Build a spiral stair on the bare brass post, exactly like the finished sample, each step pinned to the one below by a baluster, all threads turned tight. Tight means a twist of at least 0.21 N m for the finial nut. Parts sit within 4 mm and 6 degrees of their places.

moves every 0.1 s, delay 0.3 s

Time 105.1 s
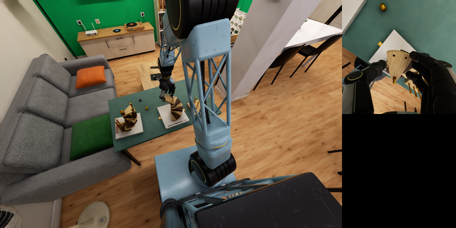C556 R488666408500600501547499588068t500455675i530535678m500546678r470531677e511514330

hold
Rt500498502i500506501m500501501r500506502
Rt500488504i500522503m500514503r500522503
Rt500468505i500548499m500527504r500548499
Rt500456500i500566487m500540500r500566486
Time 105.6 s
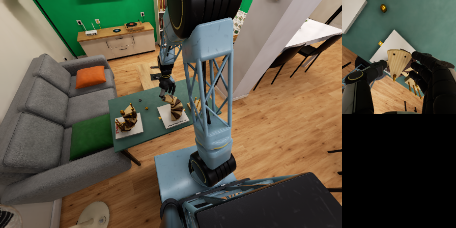C556 R488664408500600501547499588062t500456675i530540678m500542678r470541678e511513329

Rt500462497i500561478m500536497r500562478
Ri500540479m500524496r500535484
Rr500519487
Rt500495498i500508494r500507494
Rt500498499
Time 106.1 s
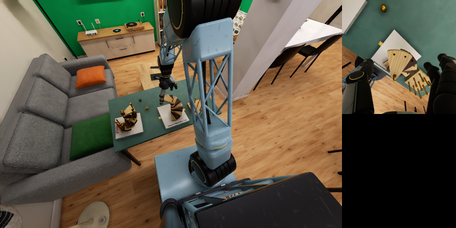C556 R488664408500600501547499588147t500414678i530612667m500584680r470613666e511513329

R504495501t500502499m500496500
R509487502t500506500m500493500
R517482504500501500500t500509500m500490500
R525484506t500510500m500490500
R530490507499501500500t500510499m500489499
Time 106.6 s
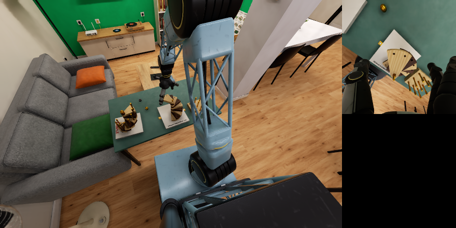C556 R489663408500600501547499588152t500410676i530625657m500588678r470624657e512513329

R532494507499502500500t500508499m500489499
R532497508t500507499m500489499
R532499508t500506500m500490500
R533502508500501499500t500507500m500489501
R533504507500502499500t500508500m500489501
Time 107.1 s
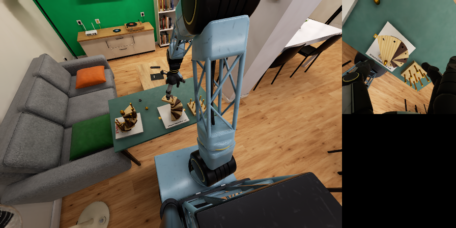C556 R502656412499600500549500587124t500423676i530625657m500571678r470624657e518511327

R532506507500502500500t500509500m500488501
R531507508500502500500t500509500m500488500
R531510508t500509500m500489500
R529513507500501500500t500509500m500489500
R528516506500501500500t500509500m500489500
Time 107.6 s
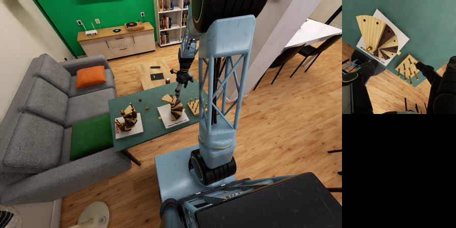C556 R519658416500600500551500586099t500433676i530625657m500555679r470624657e523511330

R527517506500502500500t500509500m500488500
R525521505t500509500m500488500
R522524505t500509500m500488500
R518527504500501499500t500510500m500488500
R513529503t500511500m500494500
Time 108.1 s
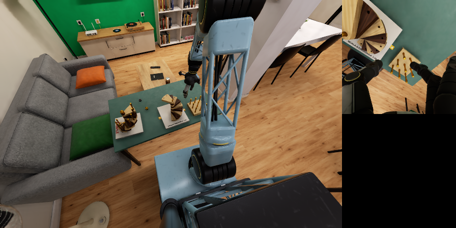C556 R534666420499600500554501584071t500445676i530625657m500538679r470624657e527515338

R508530501t500512500m500494500
R504528501t500512500
R501521500t500512500
Rt500513500
Rt500503499m500495498
